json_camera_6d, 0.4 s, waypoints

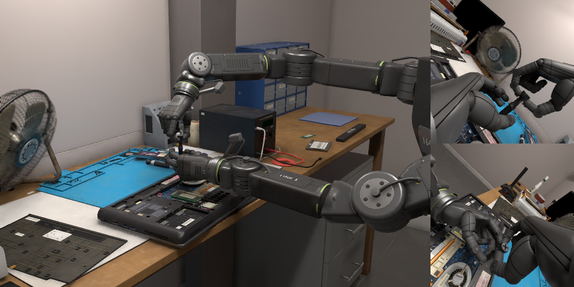R -89 -1 1132, 1 98 21, -53 18 -83, 3, tips 17 27 89, 16 48 90, 5 38 53, -9 36 47, -18 35 43. L -85 23 1132, -36 -27 89, 93 -10 35, 23, tips 13 -22 105, 20 -57 106, 5 -57 105, -8 -34 55, -18 -33 50. Camera 450, 0 -96 -28
{"right": {"position": [-0.089, -0.001, 1.132], "rotation": [0.847, 0.106, -0.521, -0.532, 0.184, -0.827], "gripper": 0.003, "thumb": [0.017, 0.027, 0.089], "index": [0.016, 0.048, 0.090], "middle": [0.005, 0.038, 0.053], "ring": [-0.009, 0.036, 0.047], "little": [-0.018, 0.035, 0.043]}, "left": {"position": [-0.085, 0.023, 1.132], "rotation": [0.005, -0.959, -0.283, 0.932, -0.098, 0.349], "gripper": 0.023, "thumb": [0.013, -0.022, 0.105], "index": [0.020, -0.057, 0.106], "middle": [0.005, -0.057, 0.105], "ring": [-0.008, -0.034, 0.055], "little": [-0.018, -0.033, 0.050]}}

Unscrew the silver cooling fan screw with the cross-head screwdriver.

{"right": {"position": [-0.090, -0.005, 1.128], "rotation": [0.956, 0.033, -0.293, -0.293, 0.207, -0.933], "gripper": 0.000, "thumb": [0.016, 0.040, 0.084], "index": [0.018, 0.035, 0.083], "middle": [0.005, 0.038, 0.053], "ring": [-0.008, 0.035, 0.048], "little": [-0.018, 0.034, 0.043]}, "left": {"position": [-0.085, 0.024, 1.132], "rotation": [0.005, -0.959, -0.283, 0.931, -0.099, 0.352], "gripper": 0.024, "thumb": [0.013, -0.022, 0.105], "index": [0.020, -0.057, 0.106], "middle": [0.005, -0.056, 0.105], "ring": [-0.008, -0.035, 0.055], "little": [-0.018, -0.033, 0.050]}}
